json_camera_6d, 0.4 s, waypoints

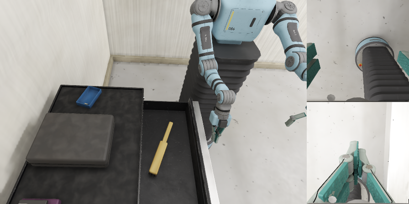R 302 179 911, -5 86 50, -100 -3 -5, 0. L 645 102 802, -6 64 76, -100 -4 -5, 120. Camera 1714, 6 -64 -76
{"right": {"position": [0.302, 0.179, 0.911], "rotation": [0.030, 0.502, -0.864, -0.998, -0.033, -0.053], "gripper": 0.000}, "left": {"position": [0.645, 0.102, 0.802], "rotation": [0.002, 0.766, -0.642, -0.998, -0.037, -0.048], "gripper": 0.120}}

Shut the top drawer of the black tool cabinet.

{"right": {"position": [0.299, 0.183, 0.917], "rotation": [0.026, 0.496, -0.868, -0.998, -0.029, -0.047], "gripper": 0.000}, "left": {"position": [0.645, 0.102, 0.801], "rotation": [0.003, 0.767, -0.642, -0.998, -0.037, -0.048], "gripper": 0.120}}
